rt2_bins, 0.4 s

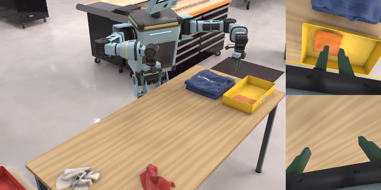R 451 -229 270, -1 0 -100, -3 100 0, 110. L 477 413 248, 0 0 -100, -42 91 0, 22. Base. Camera 1947 -895 1138, -80 32 -51, 39 92 -2

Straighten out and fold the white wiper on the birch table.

0 128 128 128 128 128 128 0 128 128 128 128 128 128 204 128 109 131
